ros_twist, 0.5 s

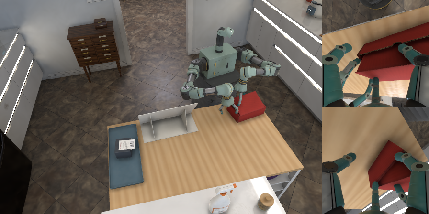R 489 -162 86, 0 25 -97, 1 97 25, 101, tips 0 -58 147, 51 29 147, -51 29 146. L 436 -65 111, 6 -19 -98, -12 97 -19, 121, tips 0 66 147, 59 -34 147, -62 -34 146. Base. Camera 1441 -967 1370, -67 19 -72, 35 93 -8

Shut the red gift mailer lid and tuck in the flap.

right_twist: {linear: {x: 0.000, y: -0.001, z: 0.000}, angular: {x: 0.00, y: 0.00, z: 0.00}}
right_gripper: {position: 0.086}
right_thumb: {thumb_x: 0.000, thumb_y: 0.000, thumb_z: 0.000}
right_index: {index_x: -0.002, index_y: 0.000, index_z: -0.002}
right_middle: {middle_x: 0.004, middle_y: 0.000, middle_z: 0.000}
left_twist: {linear: {x: -0.048, y: -0.001, z: -0.041}, angular: {x: 0.00, y: 0.00, z: 0.00}}
left_gripper: {position: 0.117}
left_thumb: {thumb_x: 0.000, thumb_y: 0.004, thumb_z: 0.000}
left_index: {index_x: 0.000, index_y: 0.000, index_z: 0.000}
left_middle: {middle_x: 0.009, middle_y: 0.002, middle_z: 0.001}
cmd_vel: {linear: {x: 0.000, y: 0.000}, angular: {z: 0.000}}
